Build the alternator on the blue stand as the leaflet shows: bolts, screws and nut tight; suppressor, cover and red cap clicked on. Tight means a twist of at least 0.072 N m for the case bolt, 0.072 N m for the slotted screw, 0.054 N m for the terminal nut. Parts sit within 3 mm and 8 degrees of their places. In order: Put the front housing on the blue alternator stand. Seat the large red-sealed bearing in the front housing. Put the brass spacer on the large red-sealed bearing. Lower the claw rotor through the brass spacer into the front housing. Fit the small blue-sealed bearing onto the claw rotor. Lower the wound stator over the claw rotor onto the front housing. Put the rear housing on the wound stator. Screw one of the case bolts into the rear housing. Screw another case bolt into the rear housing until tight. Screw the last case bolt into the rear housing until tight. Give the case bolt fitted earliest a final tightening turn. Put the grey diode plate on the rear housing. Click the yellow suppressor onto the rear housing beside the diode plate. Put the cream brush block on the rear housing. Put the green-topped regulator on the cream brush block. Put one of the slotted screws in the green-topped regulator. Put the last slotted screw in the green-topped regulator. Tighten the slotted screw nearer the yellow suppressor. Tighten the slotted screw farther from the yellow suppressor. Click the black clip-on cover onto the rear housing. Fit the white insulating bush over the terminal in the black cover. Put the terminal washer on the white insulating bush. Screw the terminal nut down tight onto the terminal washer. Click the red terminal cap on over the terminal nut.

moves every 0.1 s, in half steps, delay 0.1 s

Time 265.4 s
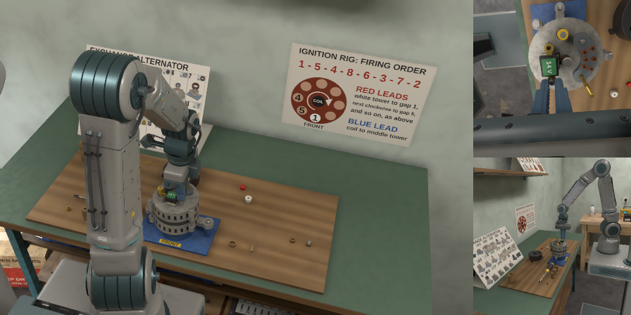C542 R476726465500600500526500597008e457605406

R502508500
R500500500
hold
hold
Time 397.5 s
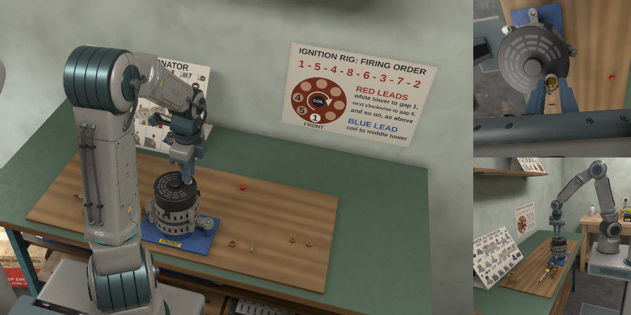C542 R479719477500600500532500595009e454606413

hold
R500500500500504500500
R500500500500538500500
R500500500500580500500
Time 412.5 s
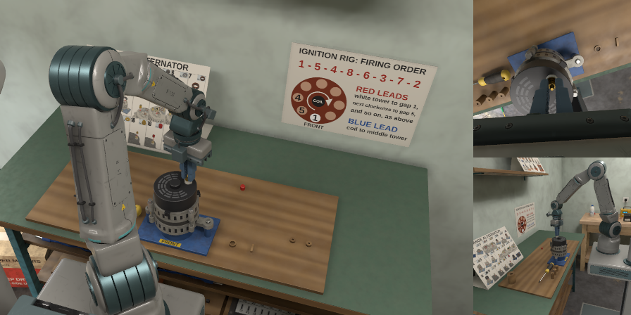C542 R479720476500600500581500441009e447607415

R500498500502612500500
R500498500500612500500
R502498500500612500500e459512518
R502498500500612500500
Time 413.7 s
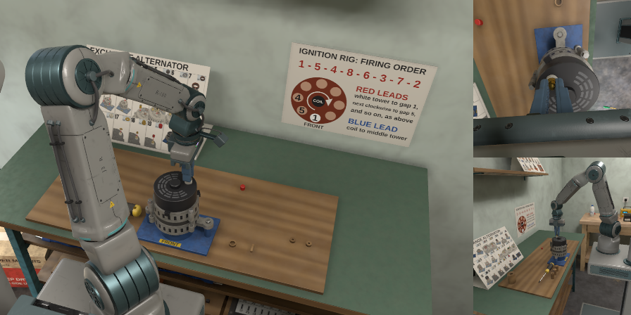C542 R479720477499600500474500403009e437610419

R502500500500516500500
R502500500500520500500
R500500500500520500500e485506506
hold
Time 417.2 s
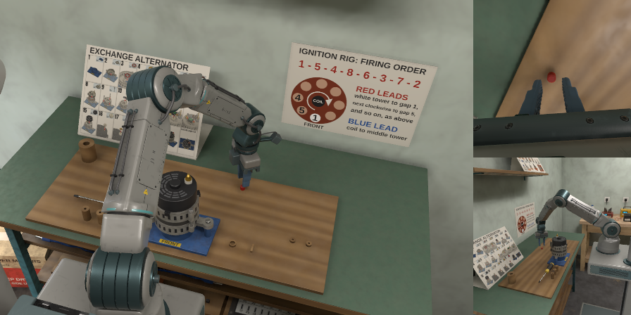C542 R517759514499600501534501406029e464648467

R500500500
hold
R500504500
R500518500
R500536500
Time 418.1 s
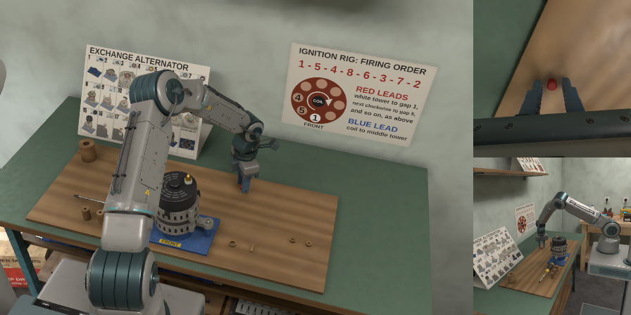C542 R517765515500600500534500406029e465652469

hold
R500500500500500502471
hold
hold
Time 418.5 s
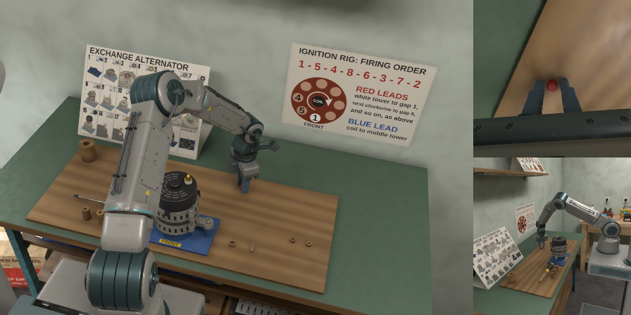C542 R517766515499600500534501406014e466652469

hold
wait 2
R497474495500498500500
R489448488500494500500
R472430472500486500500e465440467
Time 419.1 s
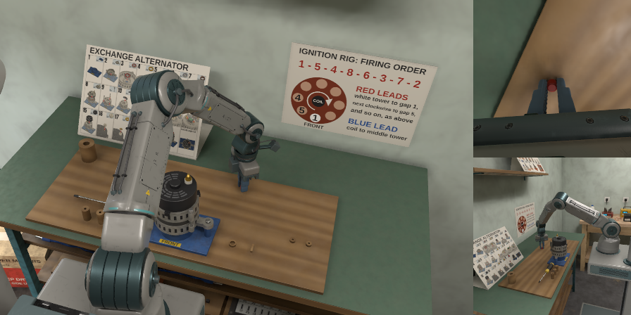C542 R516764514499600500534501406014e465651468

R457426459500480500500e459428457
R449424451500478498500
R448422447500476498500
R446424447498476500500
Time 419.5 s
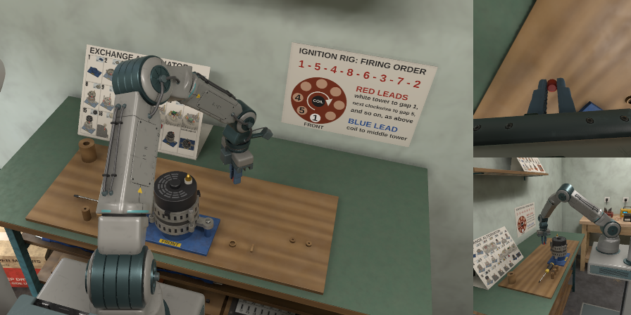C542 R509749507500600501546501411014e458637459

R446422447498476500500
R448422447498476500500
R446422447498474500500
R446424447498474500500
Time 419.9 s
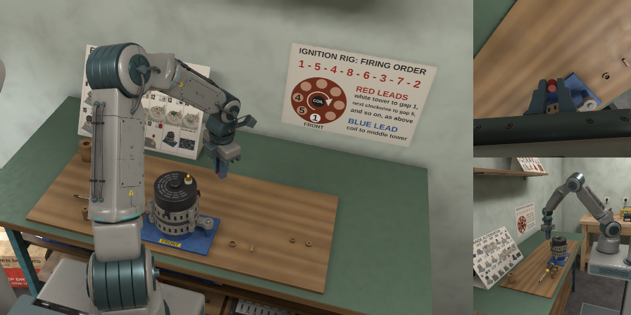C542 R498733496500600501560501420014e452621443

R446424449498476500500
R451428450498478500500
R454436454498478500500
R459450461498480500500
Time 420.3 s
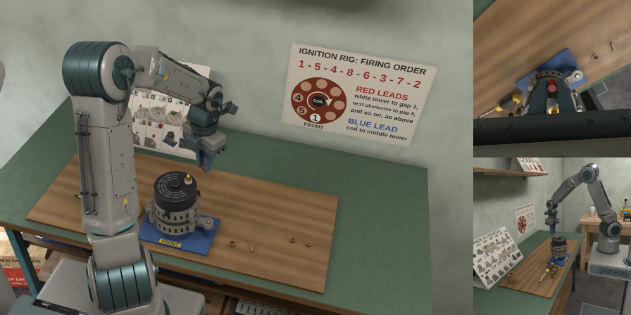C542 R488718485500600501573501432014e449610423

R465464465498484500500
R473486476500488500500
R481506482500492500500
R492516492
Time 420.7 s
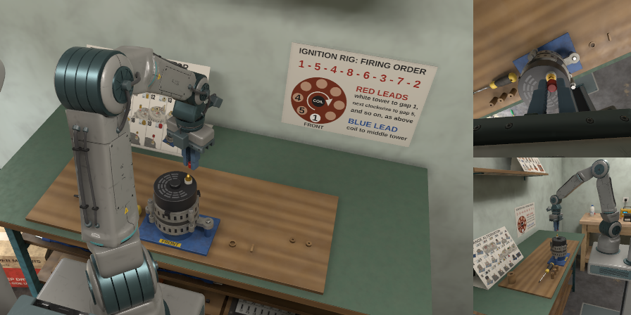C542 R480710477500600500581500441014e452605409

R498516499
R500510500
hold
R500500500
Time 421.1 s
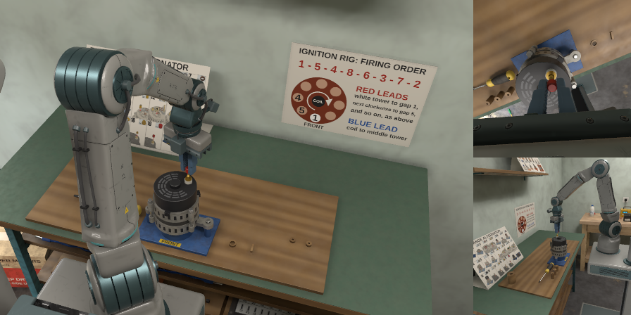C542 R479713476500600500582500442014e451605410

hold
hold
R500502500
R500504502
R500508502
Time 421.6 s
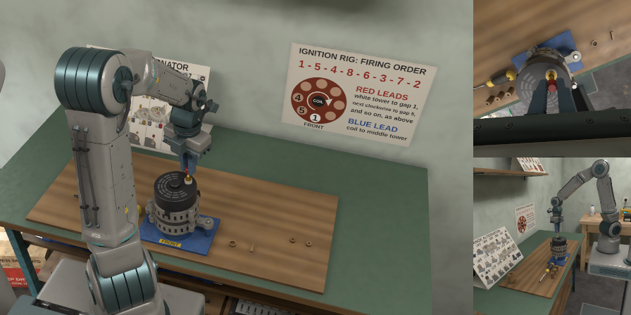C542 R479714476500600500582500442014e451605410

R500510500
R500512498
R500512500
R500512500
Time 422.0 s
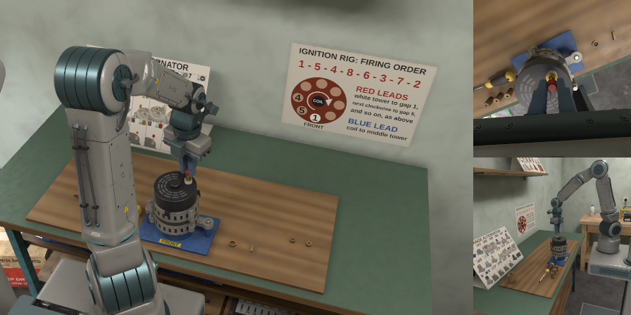C542 R479716476500600500582500442014e451605411

R500510500
hold
R500500500
hold
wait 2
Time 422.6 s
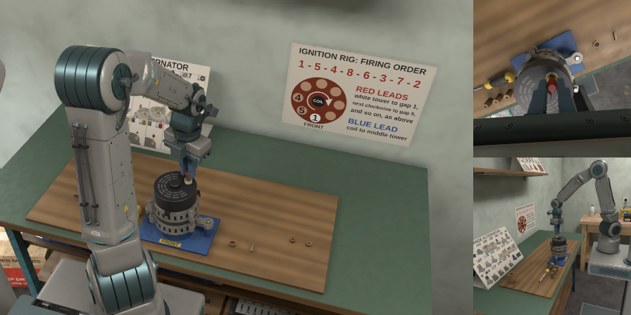C542 R479717476500600500582500442014e451606412

hold
hold
R500502500
R500506500
R500508500
R500510500
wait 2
R500502500
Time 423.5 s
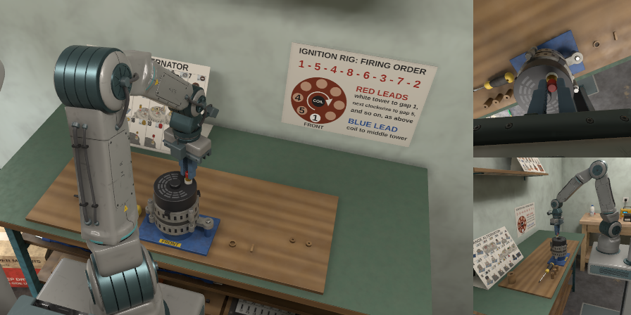C542 R479717476500600500582501442014e450606413

R500498500
R500496500
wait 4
R500500500
hold
hold
hold
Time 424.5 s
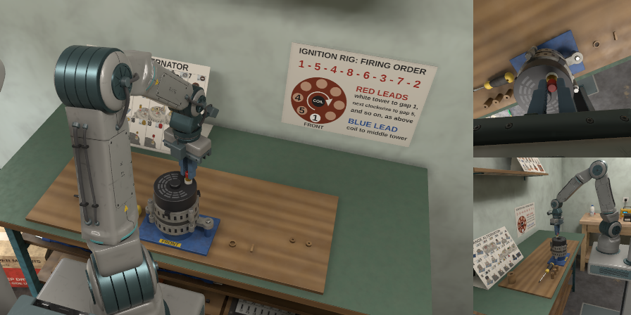C542 R479717476500600500582500442014e450606413

R500500500500500500511
hold
hold
hold
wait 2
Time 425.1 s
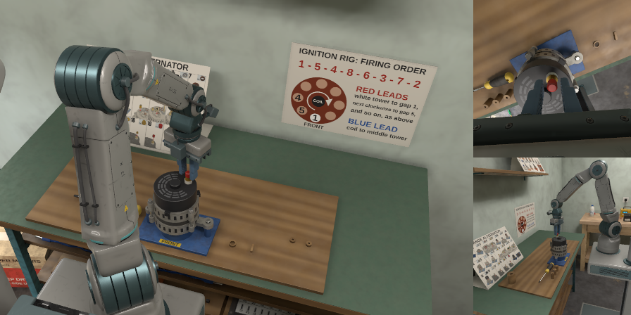C542 R479717477500600500582500442025e450606413

R500488498
R500456498
R498428492500500500540
R494414477500500500540
R491418463500500500526
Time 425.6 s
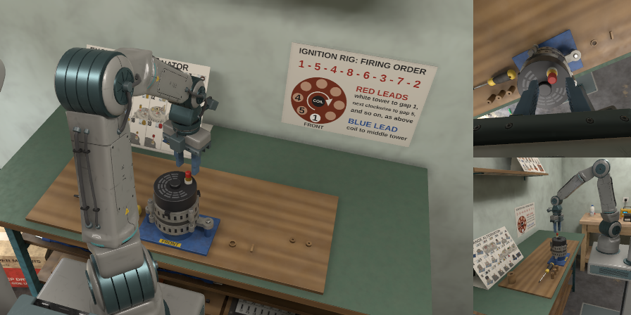C542 R479709476500600500582500443054e453604406

R490434459
R490452467
R493470479
R495482487
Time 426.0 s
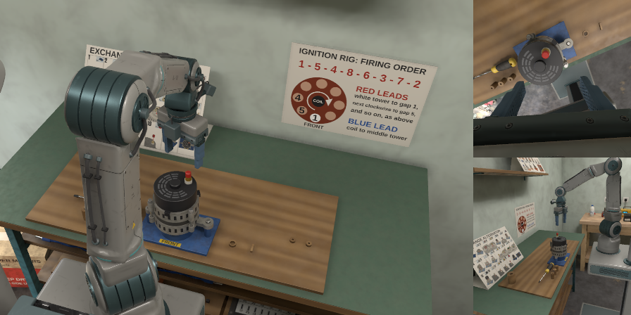C542 R477695468500600501582501442080e461602389

hold
hold
hold
hold
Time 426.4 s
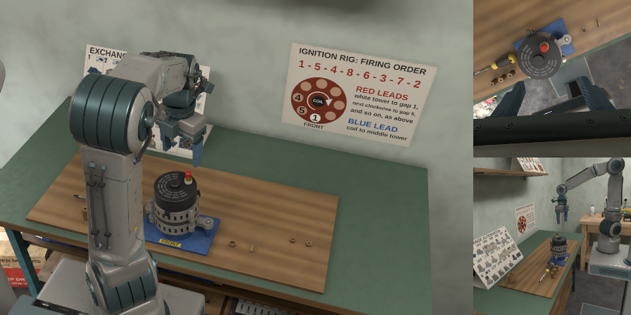C542 R477693467500600500582500442080e462602386

hold
hold
hold
hold
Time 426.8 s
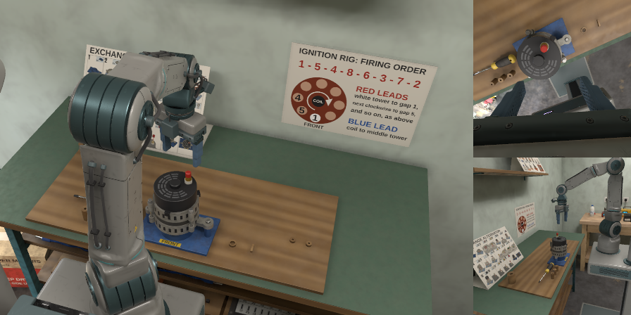C542 R477693467500600500582500443080e462602386

hold
hold
hold
hold
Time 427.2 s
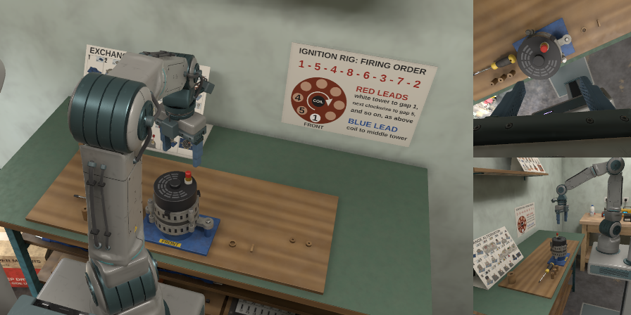C542 R477693467500600500582500443080e462602386

done
